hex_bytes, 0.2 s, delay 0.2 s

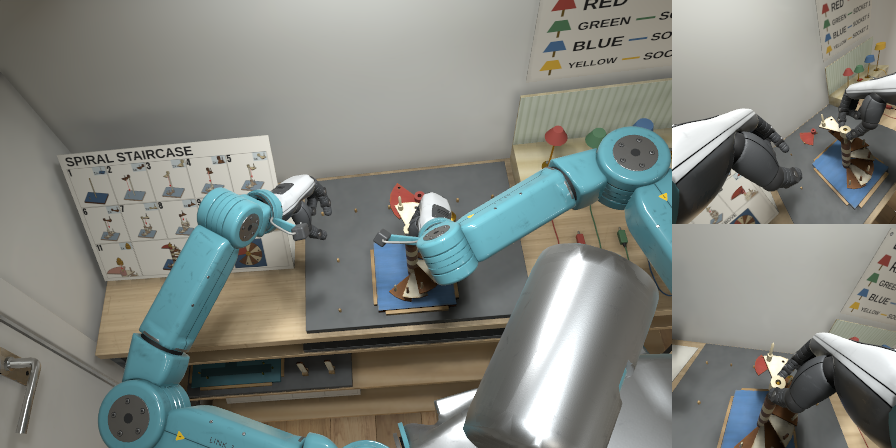R -4 948 524, -39 91 17, 39 -1 92, 6, tips 15 31 124, 15 61 125, 7 44 63. L -147 875 510, 33 94 -6, -19 0 -98, 16, tips 15 -25 124, 15 -69 125, 6 -44 74. Base. Camera 1953, -12 86 49, 99 14 0

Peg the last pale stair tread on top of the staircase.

7ED8028267D07FD867FFF800800800800800800800800800800800800800800800D48800800800800800800800800800800800800
